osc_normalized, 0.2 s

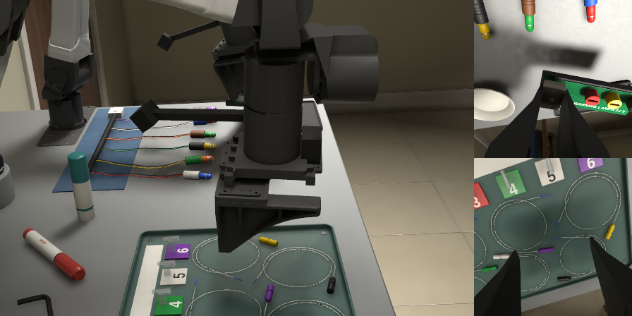R 378 -246 92, -4 11 -99, 10 99 10, 75. L 381 219 81, 24 6 -97, 31 94 14, 21. Camera 405 -860 447, -2 91 -42, 100 0 -5

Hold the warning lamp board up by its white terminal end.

[-0.065, 0.225, -0.035, 0.135, 0.042, -0.105, -0.71, -0.101, -0.148, 0.050, 0.132, -0.049, -0.358, 0.71]
